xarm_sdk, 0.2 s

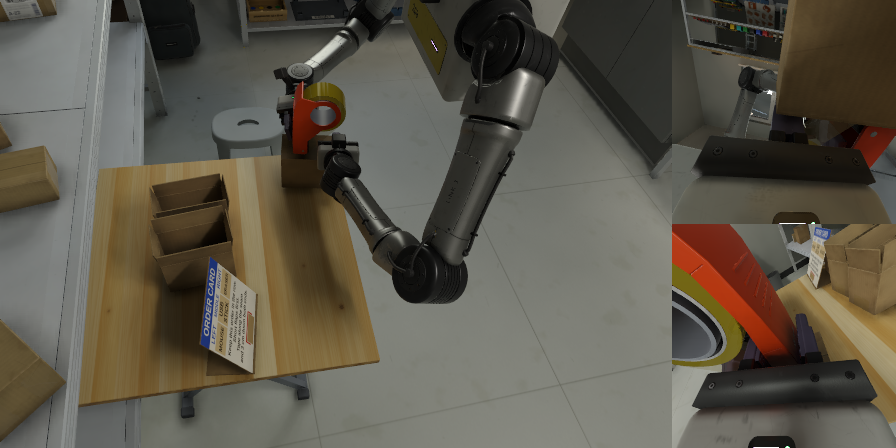R 337 -43 268, 20 98 -4, 95 -20 -25, 30. L 242 -29 234, -17 -94 -30, 98 -17 0, 0. Base. Camera 485 826 1079, -18 -57 -80, -98 21 7
right.set_servo_cartesian([337.1, -43.4, 268.4, -99.4, -75.1, -2.3])
right.set_gripper_position(271)
left.set_servo_cartesian([241.5, -29.0, 234.4, -179.5, 72.4, 80.4])
left.set_gripper_position(0)
base.move(0.0, 0.0, 0.0)

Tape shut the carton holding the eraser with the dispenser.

right.set_servo_cartesian([333.9, -43.2, 267.4, -98.5, -74.9, -3.1])
right.set_gripper_position(0)
left.set_servo_cartesian([244.6, -5.5, 244.4, -179.2, 72.1, 80.6])
left.set_gripper_position(8)
base.move(-0.1, 0.0, 0.0)
